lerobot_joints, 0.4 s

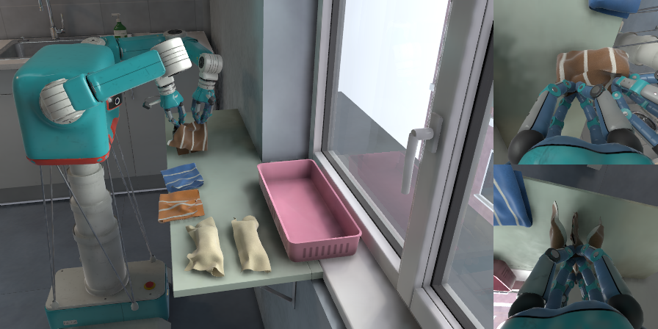R joints 112 17 -91 105 89 -70 54, 348 60 131, 23 4 -97, 52 84 15, 1, tips 0 -9 125, 9 0 125, 0 5 124, -6 0 123. L joints 89 37 -76 91 -74 88 -52, 424 77 131, -24 -5 -97, -53 -83 17, 3, tips 0 7 124, 8 0 123, 0 -9 123, -9 0 124. Torso joints 382. Base. Camera 376 -1494 768, 12 88 -47, 99 -15 -1
{"right_j1.pos": 111.7, "right_j2.pos": 17.4, "right_j3.pos": -90.9, "right_j4.pos": 105.4, "right_j5.pos": 89.1, "right_j6.pos": -70.0, "right_j7.pos": 53.9, "right_grip.pos": 1, "right_thumb_x.pos": 0.0, "right_thumb_y.pos": -9.2, "right_thumb_z.pos": 124.9, "right_index_x.pos": 9.2, "right_index_y.pos": 0.0, "right_index_z.pos": 124.6, "right_middle_x.pos": 0.0, "right_middle_y.pos": 5.4, "right_middle_z.pos": 123.6, "right_ring_x.pos": -5.6, "right_ring_y.pos": 0.0, "right_ring_z.pos": 123.3, "left_j1.pos": 88.8, "left_j2.pos": 36.7, "left_j3.pos": -75.9, "left_j4.pos": 90.8, "left_j5.pos": -74.4, "left_j6.pos": 88.3, "left_j7.pos": -52.0, "left_grip.pos": 2, "left_thumb_x.pos": 0.0, "left_thumb_y.pos": 7.5, "left_thumb_z.pos": 124.4, "left_index_x.pos": 7.9, "left_index_y.pos": 0.0, "left_index_z.pos": 123.3, "left_middle_x.pos": 0.0, "left_middle_y.pos": -8.6, "left_middle_z.pos": 123.3, "left_ring_x.pos": -9.0, "left_ring_y.pos": 0.0, "left_ring_z.pos": 124.3, "t1.pos": 382.0, "forward.pos": 0.0, "left.pos": 0.0, "turn_left.pos": 0.0}

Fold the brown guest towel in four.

{"right_j1.pos": 110.7, "right_j2.pos": 21.5, "right_j3.pos": -90.7, "right_j4.pos": 107.8, "right_j5.pos": 89.6, "right_j6.pos": -67.7, "right_j7.pos": 39.6, "right_grip.pos": 0, "right_thumb_x.pos": 0.0, "right_thumb_y.pos": 22.6, "right_thumb_z.pos": 100.8, "right_index_x.pos": -29.5, "right_index_y.pos": 0.0, "right_index_z.pos": 88.1, "right_middle_x.pos": 0.0, "right_middle_y.pos": -30.6, "right_middle_z.pos": 88.2, "right_ring_x.pos": 31.3, "right_ring_y.pos": 0.0, "right_ring_z.pos": 88.0, "left_j1.pos": 88.8, "left_j2.pos": 39.8, "left_j3.pos": -76.0, "left_j4.pos": 95.0, "left_j5.pos": -74.5, "left_j6.pos": 85.4, "left_j7.pos": -38.3, "left_grip.pos": 0, "left_thumb_x.pos": 0.0, "left_thumb_y.pos": -22.7, "left_thumb_z.pos": 100.7, "left_index_x.pos": -28.9, "left_index_y.pos": 0.0, "left_index_z.pos": 89.1, "left_middle_x.pos": 0.0, "left_middle_y.pos": 28.0, "left_middle_z.pos": 90.1, "left_ring_x.pos": 29.3, "left_ring_y.pos": 0.0, "left_ring_z.pos": 88.5, "t1.pos": 383.1, "forward.pos": -0.2, "left.pos": 0.0, "turn_left.pos": 0.0}
